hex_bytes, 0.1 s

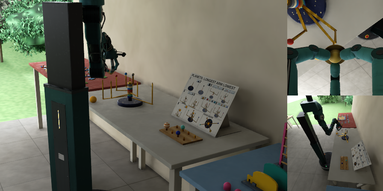R -213 520 2337, 1 100 0, -65 0 -76, 20, tips 0 -19 136, 16 9 137, -15 9 137. Base. Camera 769, 0 28 96, 100 0 0

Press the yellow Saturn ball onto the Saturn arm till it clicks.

7FF801806800800800F73800800800800800800800800800800800800
